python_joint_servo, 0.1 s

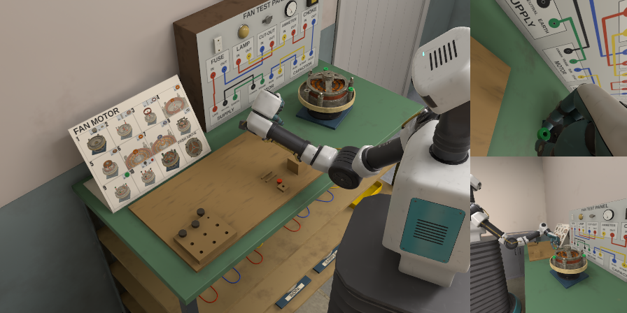R joints 35 11 73 -37 -90 22, 523 -456 91, -35 -41 -84, 72 -69 3, 4, tips 15 33 124, 16 59 126, 7 44 65, -10 42 58, -22 41 52. Torso joints 344. Base. Camera 48 756 1098, 35 -65 -67, -90 -44 -4
arm.servo_j([0.619, 0.197, 1.275, -0.654, -1.566, 0.391])
arm.gripper.move(0.004)
arm.move_thumb(0.015, 0.033, 0.124)
arm.move_index(0.016, 0.059, 0.126)
arm.move_middle(0.007, 0.044, 0.065)
arm.move_ring(-0.010, 0.042, 0.058)
arm.move_little(-0.022, 0.041, 0.052)
torso.move(0.344)
base.move(0.000, 0.000, 0.000)

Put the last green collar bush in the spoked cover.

arm.servo_j([0.585, 0.360, 1.427, -0.390, -1.622, 0.435])
arm.gripper.move(0.000)
arm.move_thumb(0.016, 0.043, 0.121)
arm.move_index(0.018, 0.048, 0.122)
arm.move_middle(0.007, 0.045, 0.064)
arm.move_ring(-0.010, 0.043, 0.056)
arm.move_little(-0.021, 0.041, 0.052)
